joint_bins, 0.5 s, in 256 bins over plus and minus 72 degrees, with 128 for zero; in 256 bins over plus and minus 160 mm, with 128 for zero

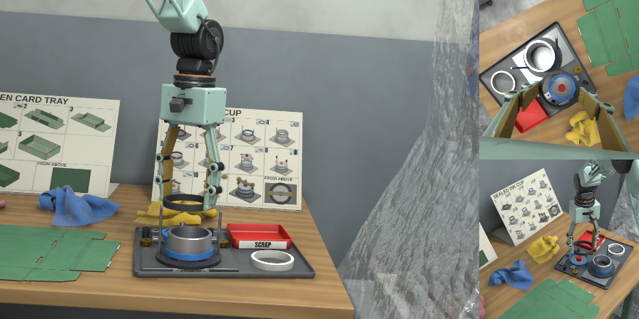R joints 35 49 83 -1 49 -3, 757 -517 118, -2 1 -100, 52 85 -1, 105. Torso joints 143. Camera -555 -596 451, 98 -2 -18, -1 -100 7

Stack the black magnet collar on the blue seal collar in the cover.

127 135 126 128 122 129 139 128
